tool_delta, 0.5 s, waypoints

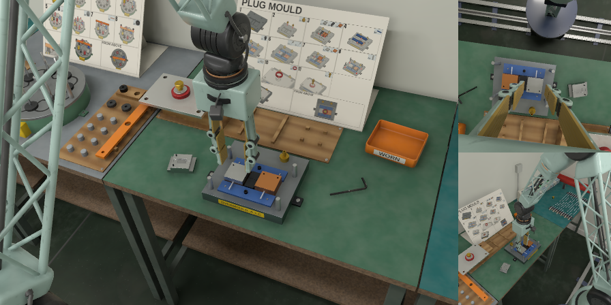R -57 790 751, 0 100 0, -90 0 43, 60. Base. Camera 1672, -7 72 70, 100 9 0

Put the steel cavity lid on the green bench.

R500500538 B500500500
